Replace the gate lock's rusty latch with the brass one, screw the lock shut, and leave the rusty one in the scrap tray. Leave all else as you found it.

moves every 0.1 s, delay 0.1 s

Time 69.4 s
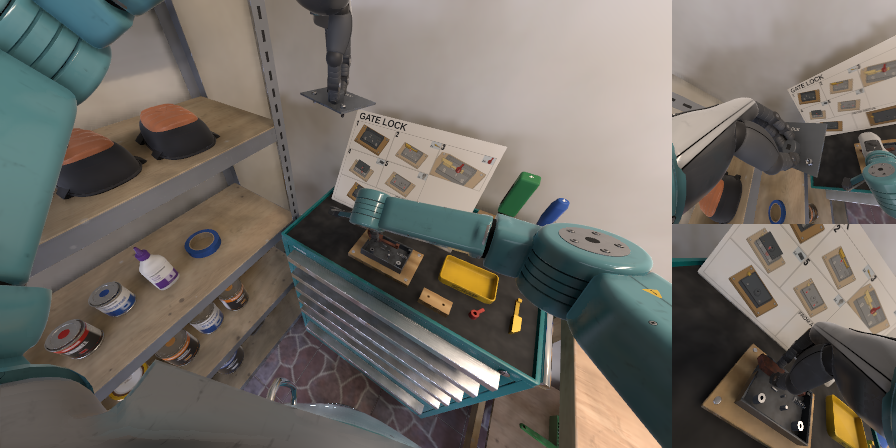C547 R531619354503600505557494582003t515534624i516559625m507544563e573559288 L501530351500600500492500400018t515471624i525438625m506439625e431509315

R520486490e526490496
R532491485500499500500e537494491
R541496481e545496485
R546499478e547496481
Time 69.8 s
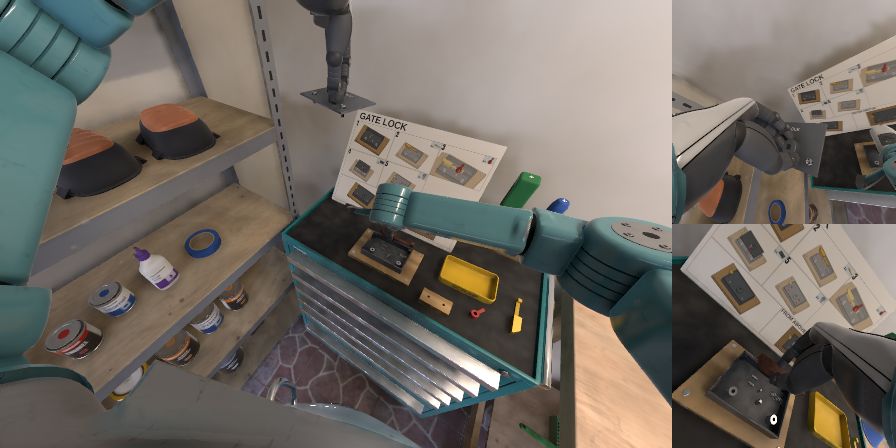C547 R543615348503600505556494583003t515534624i516559625m507544563e588556284 L501530351500600500492500400018t515471624i525438625m506439625e431509314

R548500477499499500500e546497477
R549500477e545496473
R548501477e543495470
R548501477500499500500e540493468
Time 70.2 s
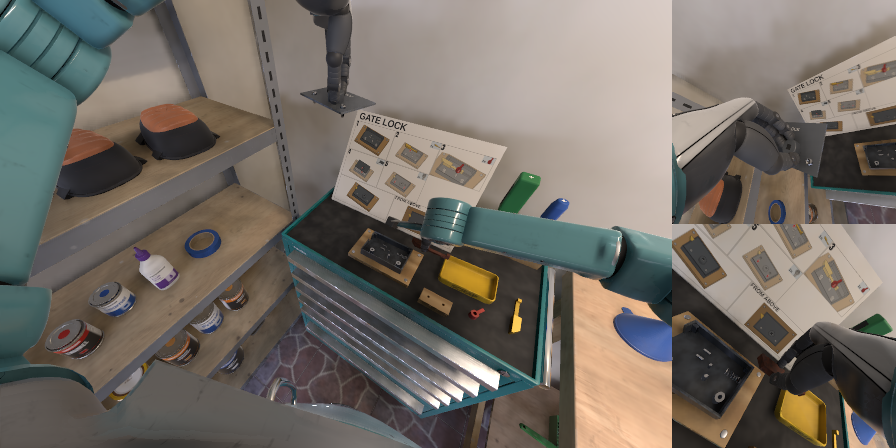C547 R563616339503600505555494583003t515534624i516559625m507544563e607555273 L501530351500600500492500400018t515471624i525438625m506439625e431509315

R546502478
R543504479
R534509483
R523513489
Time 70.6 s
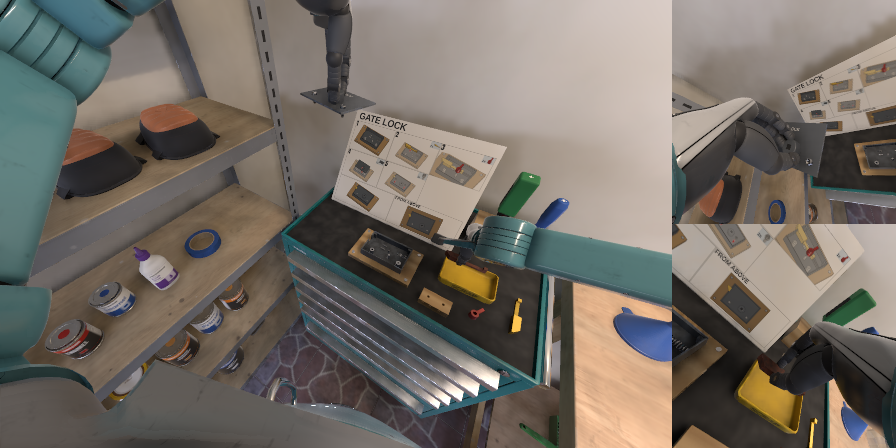C547 R581618330503600505554494584003t515534624i516559625m507544563e620554260 L501530351500600500492500400018t515471624i525438625m506439625e431509315

R512514495
R504513498
R500508500
R500503500
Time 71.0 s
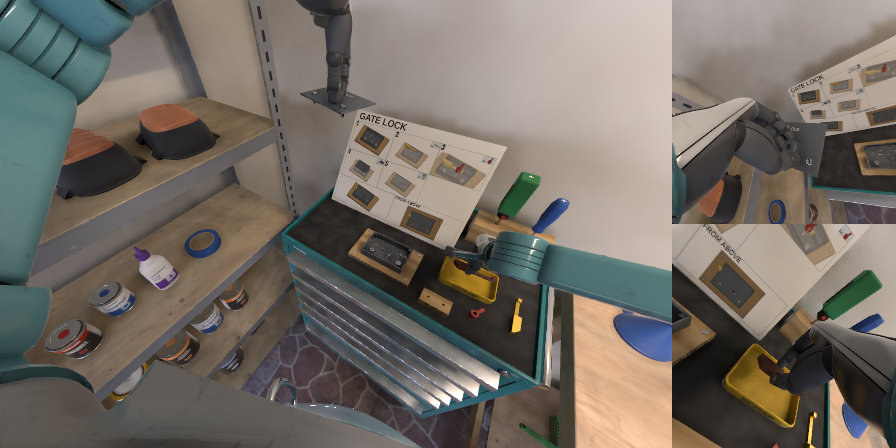C547 R584623329503600505554494584003t515534624i516559625m507544563e621556257 L501530351500600500492500400018t515471624i525438625m506439625e431509315

hold
hold
R499500500
R499504500500499500500
R500508500
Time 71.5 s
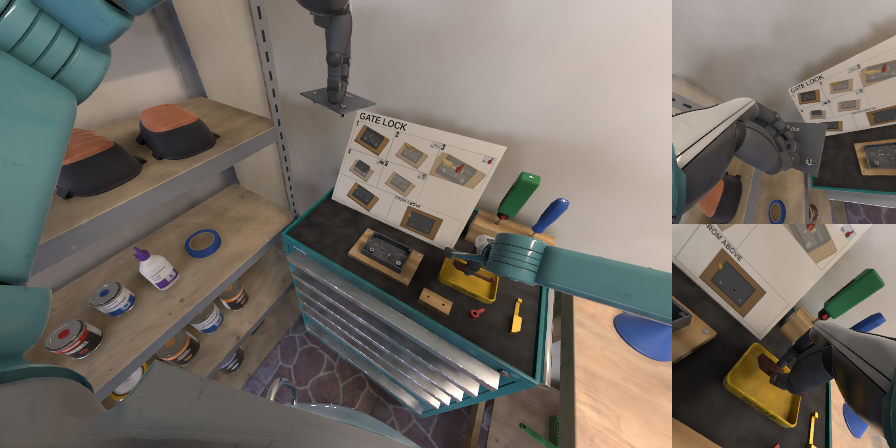C547 R584623329503600505554494584003t515534624i516559625m507544563e621556257 L501530351500600500492500400018t515471624i525438625m506439625e431509315

R500513500
R500515501
R500513501e497503503
R500509500
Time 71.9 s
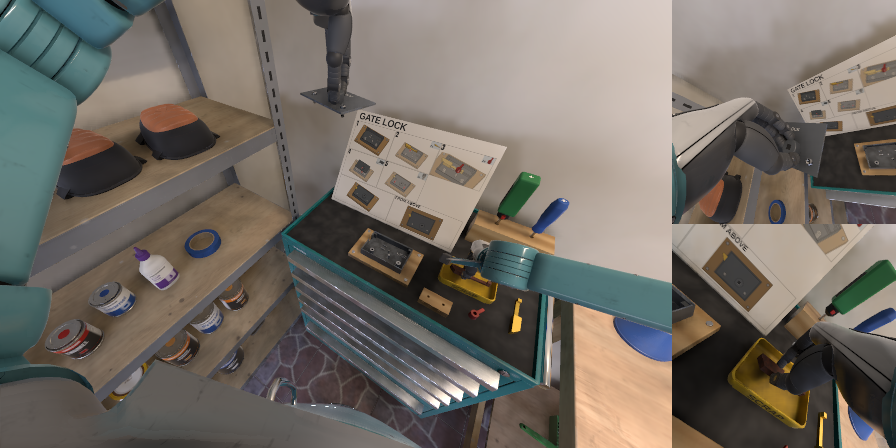C547 R584629329503600505554495584003t515534624i516559625m507544563e620559258 L501530351500600500492500400018t515471624i525438625m506439625e431509315

R500504500
hold
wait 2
R500500500t501509497i501492497
Rt501500500i500499500
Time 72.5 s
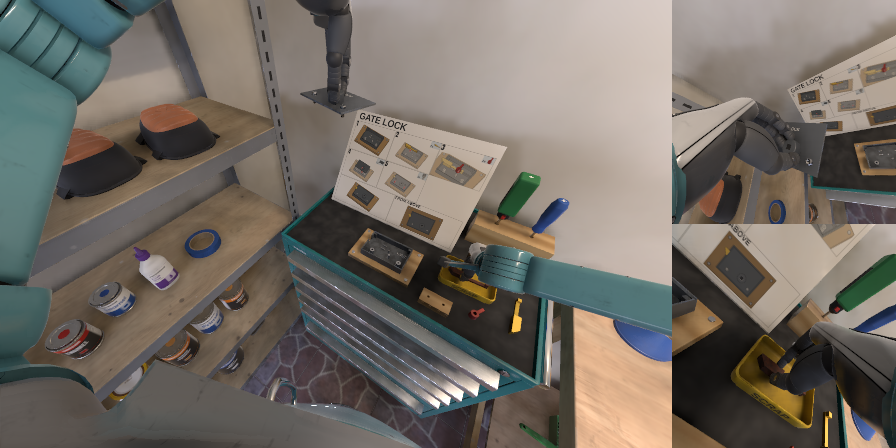C547 R584630329503600505554494584003t515534624i516559625m507544563e620559258 L501530351500600500492500400018t515471624i525438625m506439625e431509315

Rt500499500i500501500
Rt500498500i500501500
Rt500498500i500502500
Rt500498500i500503500
Rt500495500i500506500m500500503
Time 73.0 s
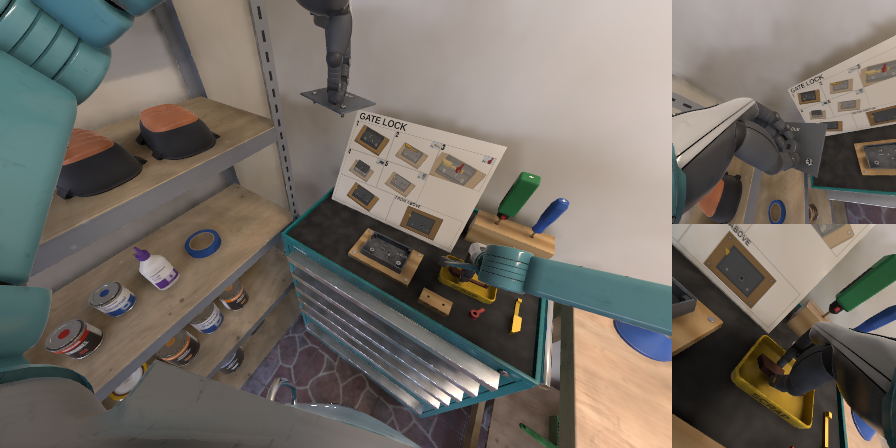C547 R584631329503600505554494584007t515531625i516563625m507544563e620559258 L501530351500600500492500400018t515471624i525438625m506439625e431509315

Ri499504500m500499507
R500496499i499503500m499499509
R500491499
R501483499500499500500m500500502
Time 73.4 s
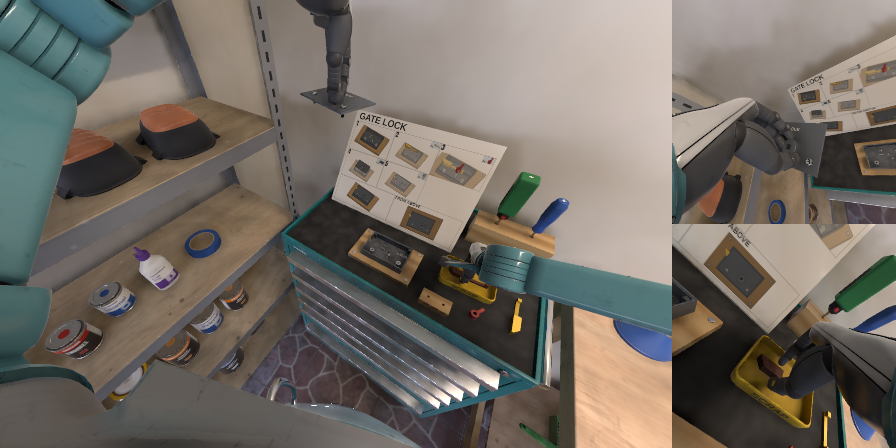C547 R584629329503600505554494584013t515527624i515567625m506543571e620558258 L501530351500600500492500400018t515471624i525438625m506439625e431509315

R502477498500496500500t500499500m500500502
R504477494500490500500m500500502
R507483489499483500500
R512491484499476500500
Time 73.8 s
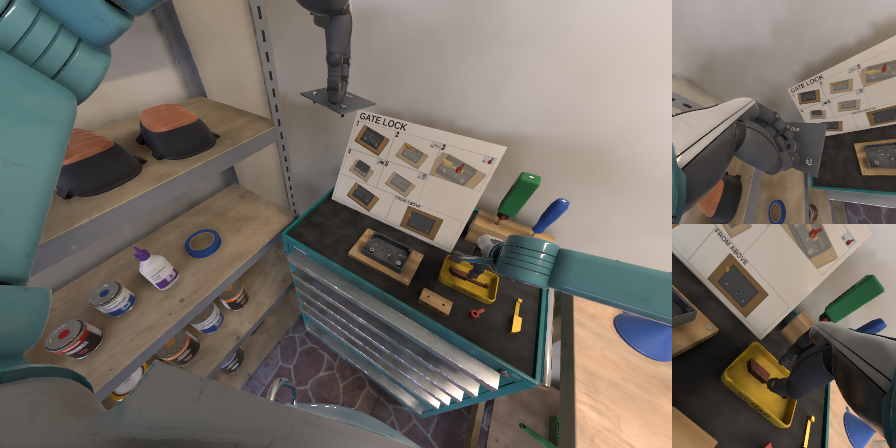C547 R586620327503600505541494591014t515526624i515567625m506543573e625553252 L501530351500600500492500400018t515471624i525438625m506439625e431509315

R514497481500470500500e521485460
R515500479500468501500
R515501479499467501500
R515501478499467500500
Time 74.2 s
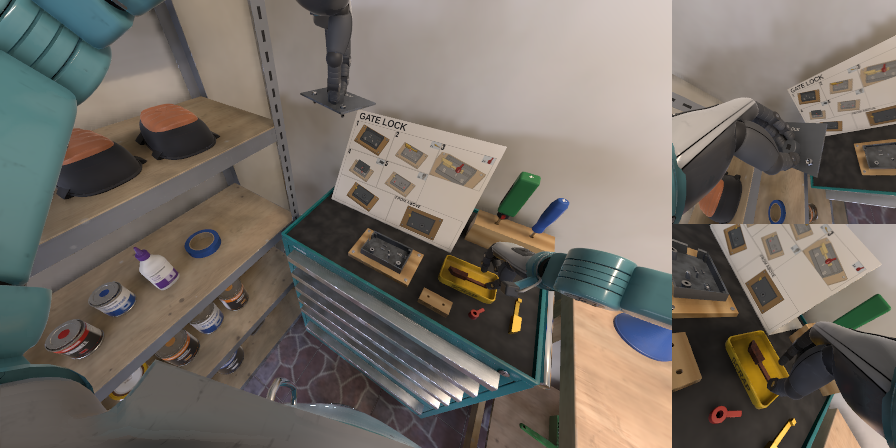C547 R591620318500600505498495600014t515526624i515567625m506543574e632547236 L501530351500600500492500400018t515471624i525438625m506439625e431509315

R515500479500468500500e507484474
R513500482500472501500e504483484
R512500486500476501500
R511501487500477500500
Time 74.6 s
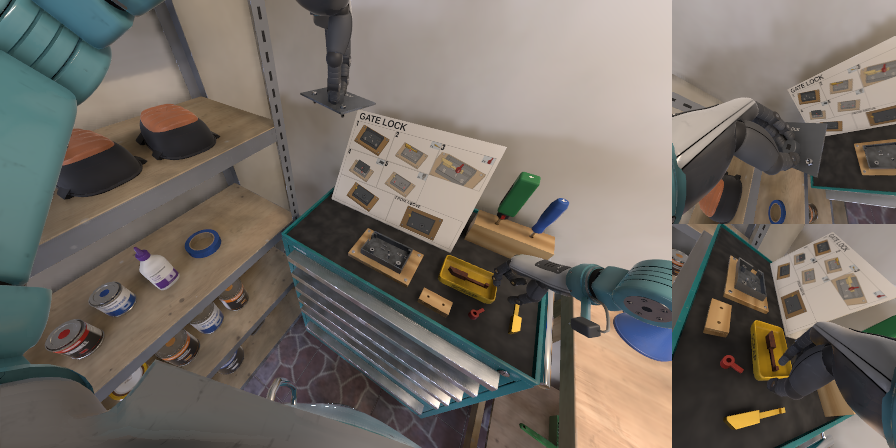C547 R597620311498600505458495591014t515526624i515567625m506543574e635541228 L501530351500600500492500400018t515471624i525438625m506439625e431509315

R512501485500476500500e501507489
R511500484499474500500e501510489
R511502483499474500500
R509504486500476501500
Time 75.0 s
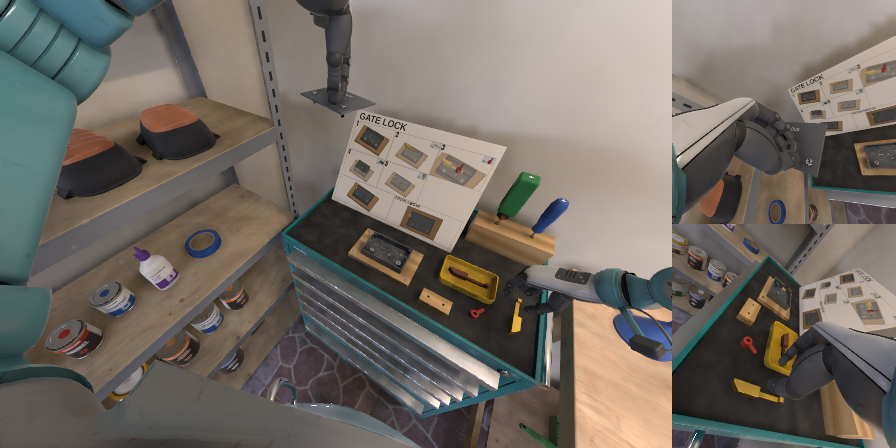C547 R602620304497600503429496570014t515526624i515567625m506543574e635544224 L501530351500600500492500400018t515471624i525438625m506439625e431509315

R507506490500482501500
R504507494500489500500
R502506497
hold
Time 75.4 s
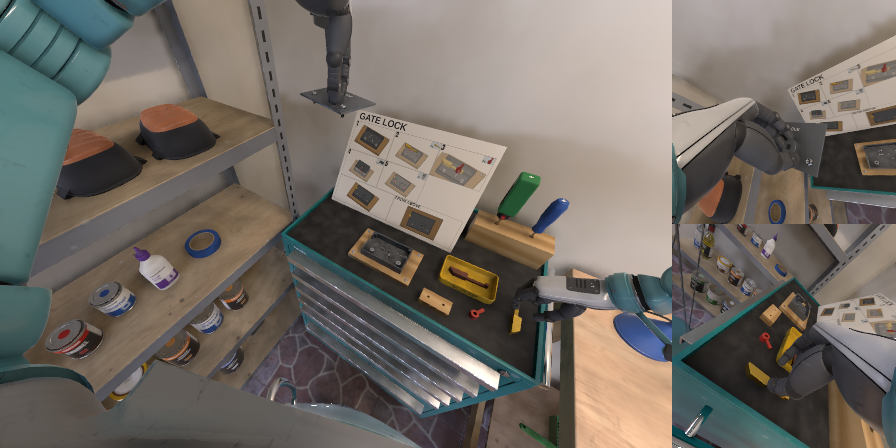C547 R604623301496600503418495557014t515526624i515567625m506543574e635546225 L501530351500600500492500400018t515471624i525438625m506439625e431509315

hold
Lt502484496i498505499
R500503500500499500500
R500506500
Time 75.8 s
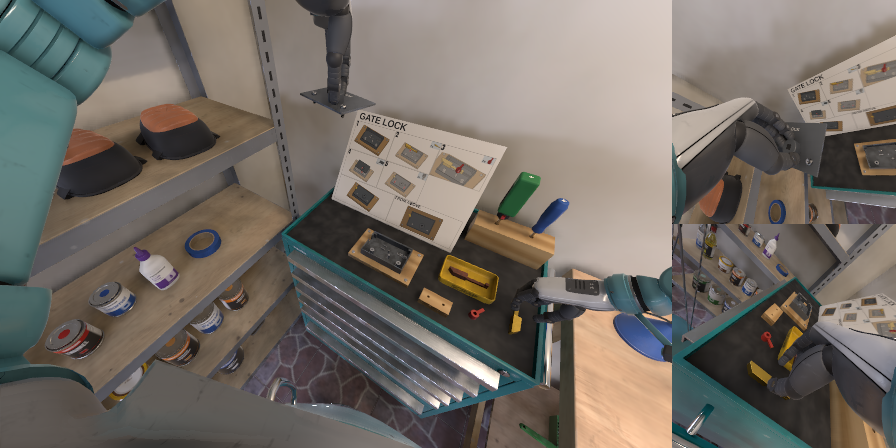C547 R604623301496600503417495556014t515526624i515567625m506543574e635546225 L501530351500600500492500400018t516471624i524438625m506439625e431509315

R500511499
R500514499
R499515499
R500513500
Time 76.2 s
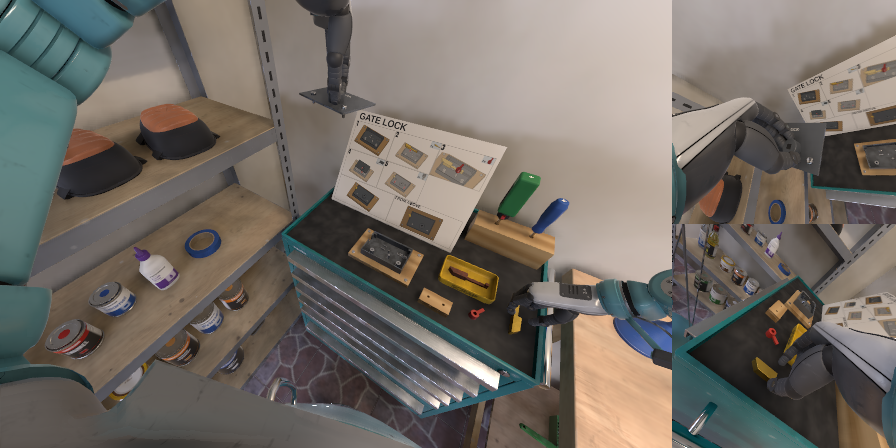C547 R604629301496600502417495556014t515526624i515567625m506543574e634548227 L501530351500600500492500400018t516471624i524438625m506439625e431509315

R500511500
R500507500
R500503500
Lt500485495
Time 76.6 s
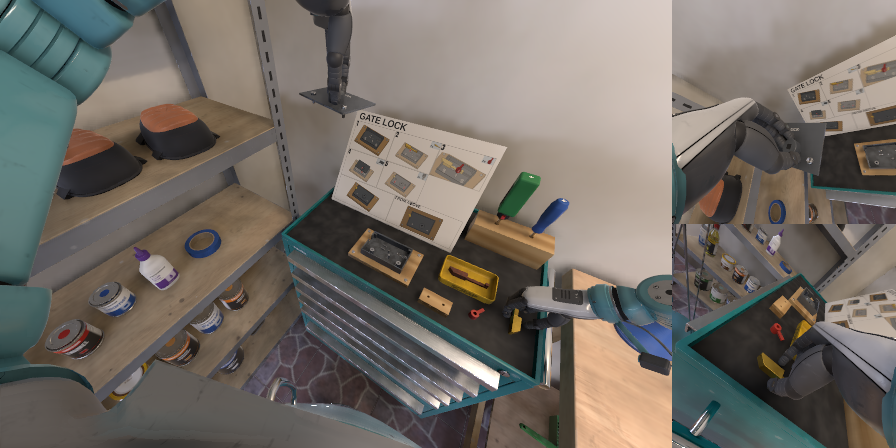C547 R604632301496600502417495556014t515526624i515567625m506543574e634550228 L501530351500600500492500400018t516471624i524438625m506439625e431509315

R500500500
Rt500506500i500496500
hold
Ri500495500
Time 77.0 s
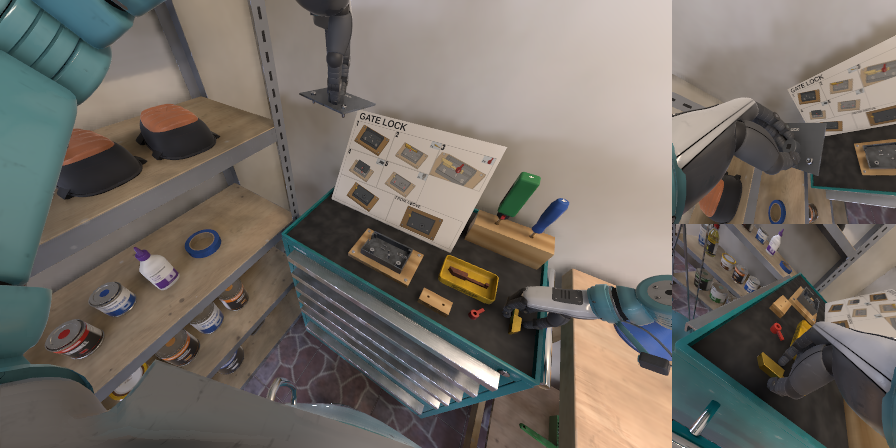C547 R604632301496600502417495556009t515530625i515565625m506543574e634550228 L501530351500600500492500400018t516471624i524438625m506439625e431509315

Rt500505500i500495500
Rt500504500i500495500
Rt500505500i500495500
Rt500503499i500497499
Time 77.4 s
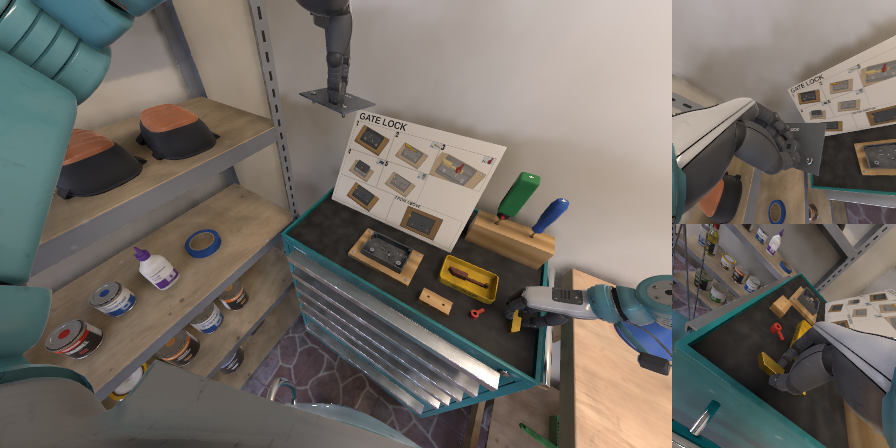C547 R604632301496600502417495556004t515533625i515561626m506543574e634550228 L501530351500600500492500400018t516471624i524438625m506439625e431509315

Rt501510497i502490497m500500498 Lt499485496
Rt502517494i503484494m500500497
Rt502518493i503483493m500500497
Rt502519493i503482493m500500497
Ri503482493m500500497
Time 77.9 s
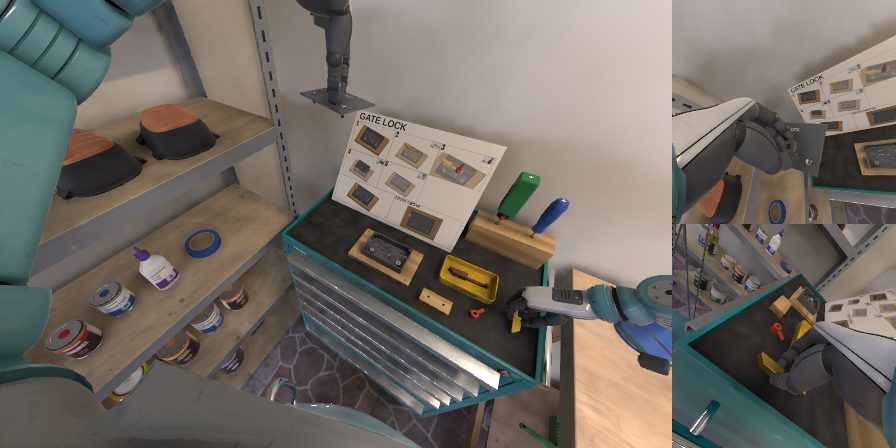C547 R604632301496600502417495556002t515534624i516560625m506543571e634550228 L501530351500600500492500400018t515471624i524438625m506439625e431509315

Rm500500497
Rm500500497
hold
R500499500m500500497
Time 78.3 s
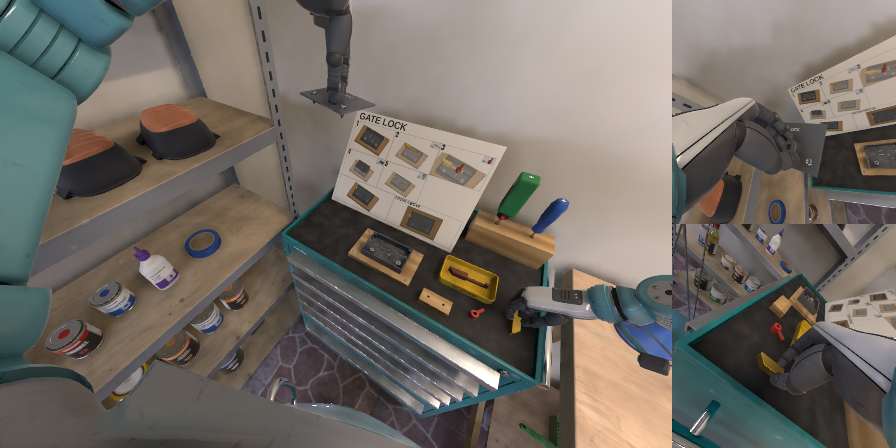C547 R604632301496600502417495556002t515534624i517560625m506543567e634550228 L501530351500600500492500400018t515471624i524438625m506439625e431509315

R500495500
R500489500m500500497
R499480500
R497474501500502500500
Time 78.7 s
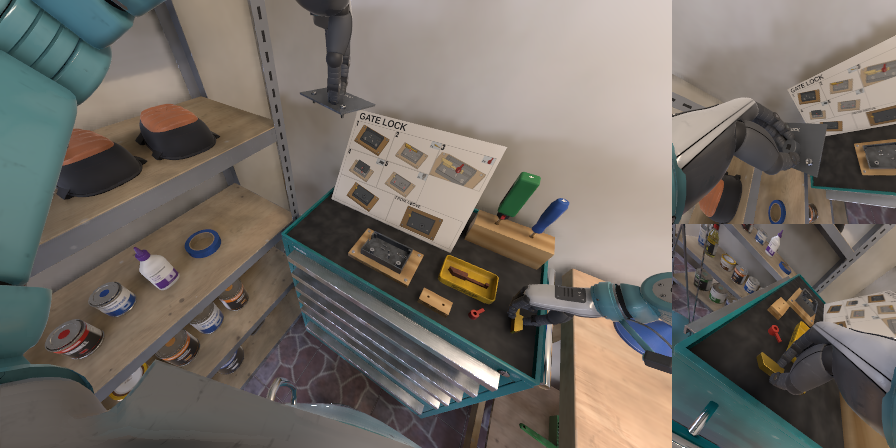C547 R604628301496600502417495556002t515534624i517560625m506543564e634548226 L501530351500600500492500400018t515471624i524438625m506439625e431509315

R491474507500506500500m500501499
R483479512500511500500e501488501
R474488518500516500500
R468495523500520500500
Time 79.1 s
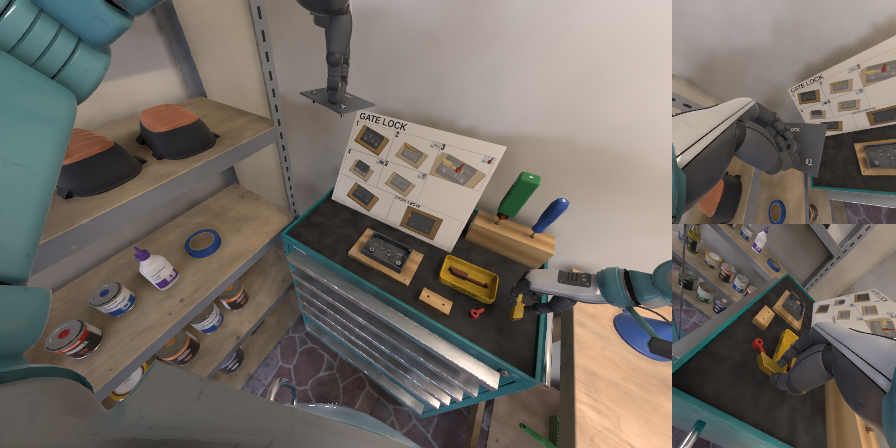C547 R597619306497600503426495568002t515534624i517560625m506544563e635544227 L501530351500600500492500400018t515471624i524438625m506439625e431509315

R466498524500521500500
R467498522500520501500e495496524
R468498521500519501500e494506523
R465499523500522500500e491519526
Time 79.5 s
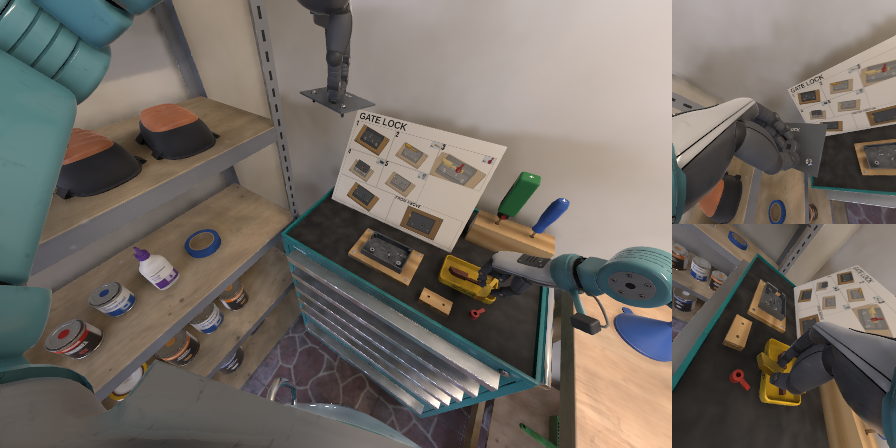C547 R583618315497600503448496585002t515535624i517560625m506544563e632543237 L501530351500600500492500400018t515471624i524438625m506439625e431509315

R460500528501526500500e485523536
R457499532501528500500
R456498533501529500500
R456498532501529500500
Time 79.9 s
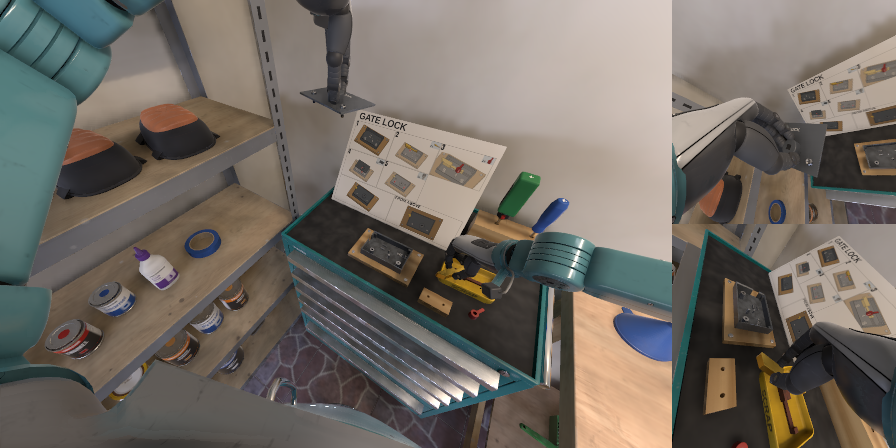C547 R566618328499600504484496599002t515535624i517560625m506544563e624552254 L501530351500600500492500400018t515471624i524438625m506439625e431509315

R456499532501529500500
R457499532501529500500e448515551
R456499531500528500500e441510548
R457500530500527499500
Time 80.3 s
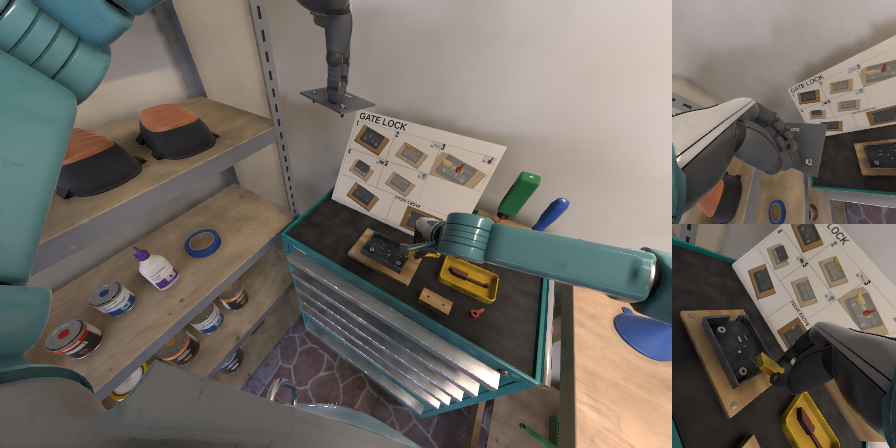C547 R547618341500600505524495597002t515535624i517560625m506544563e603558275 L501530351500600500492500400018t515471624i524438625m506439625e431509314

R459501528500526499500t503518493m500501500
R466504523500522500500
R476507516500516500500
R487508509500510499500
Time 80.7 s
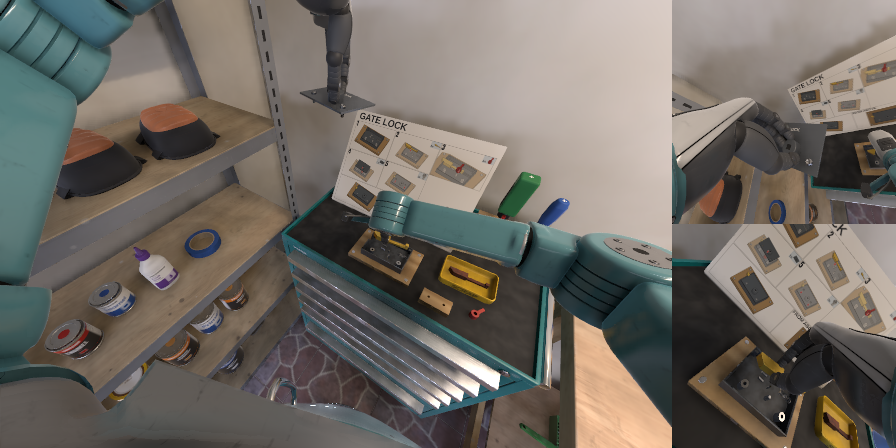C547 R533619351502600505553495585003t516535624i517560625m506545563e579562285 L501530351500600500492500400018t515471624i524438625m506439625e432509314

R495507503
R500505500500501500500
hold
R500500500
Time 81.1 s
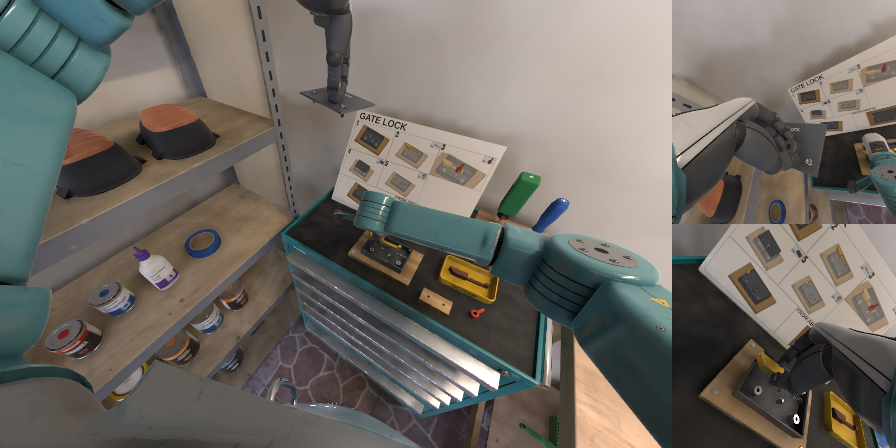C547 R532621352502600504556495583003t516535624i517560625m506545563e576564286 L501530351500600500492500400018t515471624i524438625m506439625e431509315

hold
hold
R501501500500502499500
R502503499499504499500t504518494
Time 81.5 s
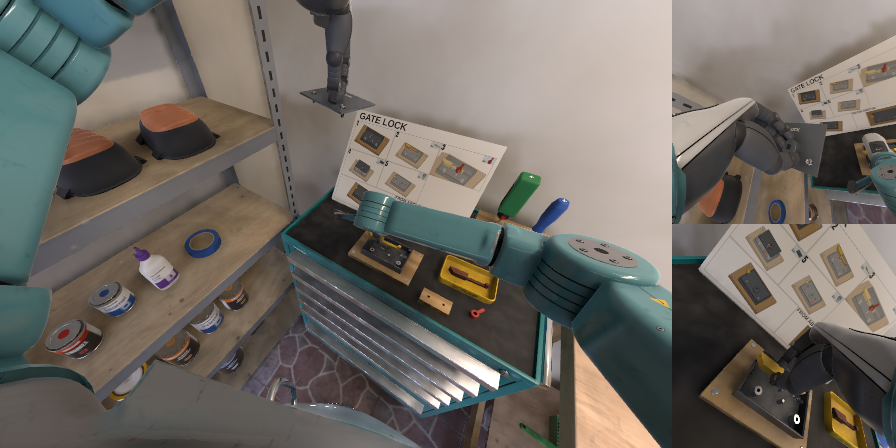C547 R532621352503600504557495582003t516535624i517560625m506545563e575564286 L501530351500600500492500400018t515471624i524438625m506439625e431509315

R501505499
R500505500
R498504502
R497503504
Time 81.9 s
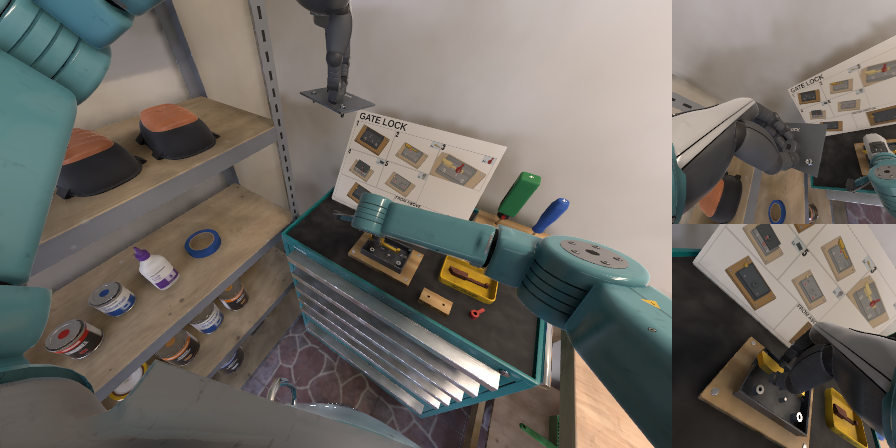C547 R532624352503600503559495581003t517534624i517560625m506545563e573565286 L501530351500600500492500400018t515471624i524438625m506439625e431509315

R496501504
R497501504
R498503503
R499506501
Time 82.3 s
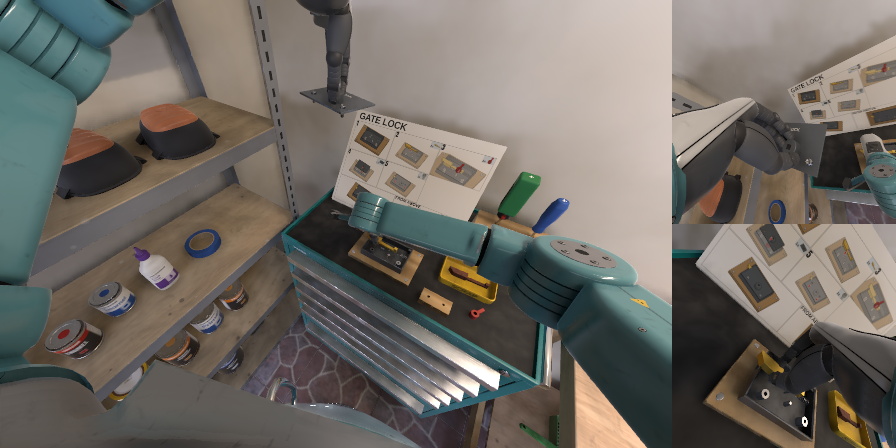C547 R531625354503600503559495581003t517534624i517560625m506545563e571565286 L501530351500600500492500400018t515471624i524438625m506439625e431509315

R500506501
R501504501
R500503499e500498501
R500502498
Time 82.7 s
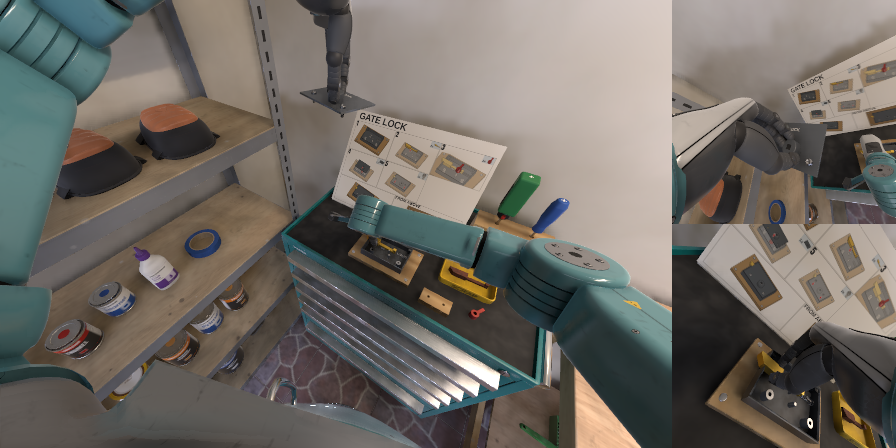C547 R530627354503600503559495581003t517534624i517560625m506545563e571566286 L501530351500600500492500400018t515471624i524438625m506439625e431509315

R500502499
R500503500
R500503500
hold
